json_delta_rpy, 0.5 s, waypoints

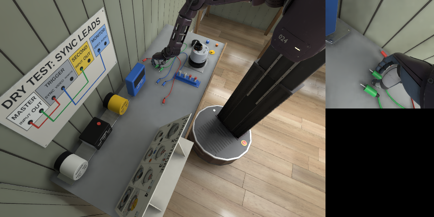R 364 -500 792, 3 1 -100, 32 -95 0, 24, tips 12 21 105, 20 57 105, 5 57 105, -8 34 56, -18 32 50. Base. Camera 811 158 1644, -31 -38 -87, -83 56 5

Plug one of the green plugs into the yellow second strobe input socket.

{"arm": {"position": {"x": -0.8, "y": -0.3, "z": -0.9}, "grip": 0.16, "thumb": {"thumb_x": 0.2, "thumb_y": 6.4, "thumb_z": 0.0}, "index": {"index_x": 0.0, "index_y": -4.0, "index_z": 0.0}, "middle": {"middle_x": 0.0, "middle_y": -5.2, "middle_z": -0.1}, "ring": {"ring_x": 0.0, "ring_y": 0.0, "ring_z": -0.1}, "little": {"little_x": 0.2, "little_y": 0.0, "little_z": 0.1}}, "base": {"forward": -0.4, "left": -0.8, "turn_left": 0.1}}
